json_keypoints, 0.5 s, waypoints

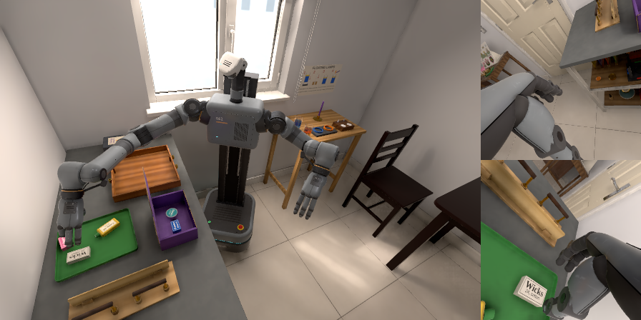R 739 -443 131, 13 -24 -96, 88 47 0, 56, tips 17 10 124, 27 82 125, 6 83 124, -13 40 67. L 481 358 202, 0 0 -100, -94 34 -1, 96, tips 17 13 122, 29 -106 123, 6 -107 125, -18 -107 121. Base. Camera 1098 133 860, -78 -6 -62, -14 99 9
{"right": {"points": [723.8, -414.5, 246.3, 706.0, -460.5, 130.5, 772.8, -424.9, 130.8], "thumb": [16.8, 10.4, 123.8], "index": [26.8, 82.4, 124.5], "middle": [5.6, 82.8, 124.4], "ring": [-13.1, 40.2, 66.6]}, "left": {"points": [480.6, 358.8, 321.8, 426.6, 378.3, 201.5, 535.6, 338.5, 202.1], "thumb": [16.9, 12.7, 121.9], "index": [29.1, -106.0, 123.5], "middle": [5.6, -107.0, 124.6], "ring": [-18.0, -107.0, 121.0]}, "base": [0.0, 0.0, 0.000]}

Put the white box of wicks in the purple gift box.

{"right": {"points": [738.8, -432.2, 178.4, 725.1, -482.3, 63.7, 789.3, -441.7, 63.5], "thumb": [16.8, 10.1, 123.8], "index": [26.9, 82.5, 124.5], "ring": [-13.1, 40.1, 66.6]}, "left": {"points": [480.9, 358.9, 321.8, 426.8, 378.3, 201.5, 535.8, 338.5, 202.1], "thumb": [16.8, 12.6, 122.0], "middle": [5.6, -106.9, 124.6]}, "base": [-0.1, 0.0, 0.000]}
